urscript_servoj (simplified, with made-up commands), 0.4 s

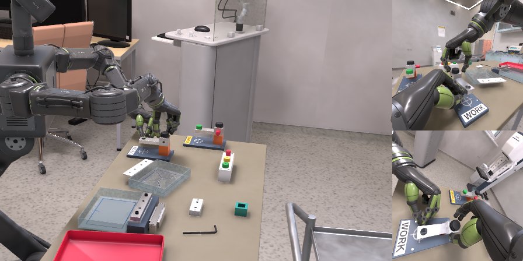R joints 98 34 -97 109 72 -55 41, 483 -24 95, 0 0 -100, 75 66 1, 39, tips 15 20 124, 24 74 125, 6 74 125, -10 40 66, -22 40 59. L joints 79 55 -108 119 130 7 -14, 419 25 49, -7 -76 -64, -84 39 -38, 0, tips 15 -41 124, 24 -49 125, 6 -50 125, -10 -41 60, -21 -40 55. Torso joints 369. Base. Camera 391 -1674 759, 11 92 -37, 99 -10 5
right: servoj([1.7039, 0.5981, -1.6897, 1.8968, 1.2533, -0.9612, 0.7071])
right: rq_move(152)
right: set_thumb([0.015, 0.020, 0.124])
right: set_index([0.024, 0.074, 0.125])
right: set_middle([0.006, 0.074, 0.125])
right: set_ring([-0.010, 0.040, 0.066])
right: set_little([-0.022, 0.040, 0.059])
left: servoj([1.3726, 0.9615, -1.8808, 2.0732, 2.2701, 0.1205, -0.2412])
left: rq_move(255)
left: set_thumb([0.015, -0.041, 0.124])
left: set_index([0.024, -0.049, 0.125])
left: set_middle([0.006, -0.050, 0.125])
left: set_ring([-0.010, -0.041, 0.060])
left: set_little([-0.021, -0.040, 0.055])
set_torso([0.369])
set_base([0.000, 0.000, 0.0000])

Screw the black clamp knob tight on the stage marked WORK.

right: servoj([1.7021, 0.5998, -1.6888, 1.8968, 1.2537, -0.9593, 0.7076])
right: rq_move(179)
right: set_thumb([0.015, 0.025, 0.124])
right: set_index([0.024, 0.068, 0.125])
right: set_middle([0.006, 0.069, 0.125])
right: set_little([-0.021, 0.040, 0.059])
left: servoj([1.3750, 0.9593, -1.8841, 2.0736, 2.2719, 0.1231, -0.2420])
left: rq_move(254)
left: set_thumb([0.015, -0.044, 0.123])
left: set_index([0.023, -0.048, 0.124])
left: set_middle([0.006, -0.048, 0.124])
set_base([0.000, 0.000, -0.0001])
